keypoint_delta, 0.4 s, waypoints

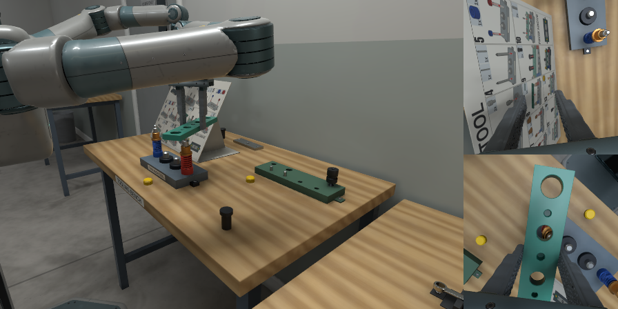R -121 212 888, 0 100 -1, -94 0 34, 56. L -206 123 1229, 0 100 -1, -77 0 -64, 48. Base. Camera 399, 0 33 94, 100 0 0

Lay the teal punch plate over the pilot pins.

R442499543493499545510499456 L499498506500500502500499502 B500500500
